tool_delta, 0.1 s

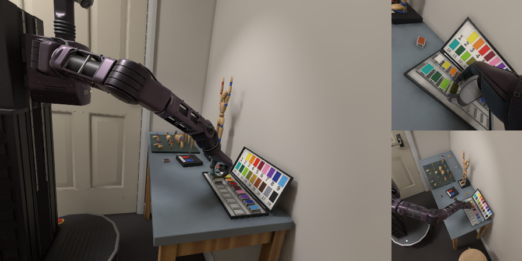R 124 305 616, 0 100 1, 95 0 32, 15, tips 12 19 104, 13 57 105, 6 37 53, -8 35 48, -18 35 43. Base. Camera 345, 3 22 97, 99 -12 0

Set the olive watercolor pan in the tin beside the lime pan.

R488507509499500505485t501513497i502488497m500500500r500499501l500500500 B500500500
